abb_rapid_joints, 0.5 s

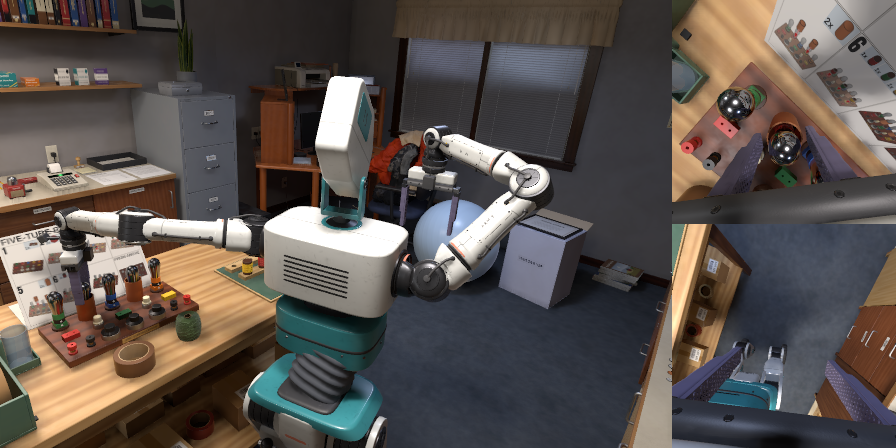R joints 148 36 -108 103 -42 98 -117, 340 -150 406, 0 0 -100, 0 -100 0, 128. L joints 80 126 -102 46 -72 80 -135, -98 800 110, 0 0 -100, 79 62 0, 66. Torso joints 384. Base. Camera -876 -411 884, 85 38 -37, 43 -90 5
T_ROB_R: MoveAbsJ [147.9,35.8,-108.2,103.0,-41.8,98.1,-117.0], vmax, fine, tool0;
T_ROB_R: g_MoveTo 128.0;
T_ROB_L: MoveAbsJ [80.2,126.2,-101.7,45.6,-72.1,80.2,-134.6], vmax, fine, tool0;
T_ROB_L: g_MoveTo 65.8;
Set_torso [383.8];
Set_base [0.0,0.0,0.0];

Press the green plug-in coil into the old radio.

T_ROB_R: MoveAbsJ [147.9,35.8,-108.3,102.9,-41.8,98.2,-117.0], vmax, fine, tool0;
T_ROB_L: MoveAbsJ [67.7,130.1,-84.6,53.2,-71.6,89.1,-128.2], vmax, fine, tool0;
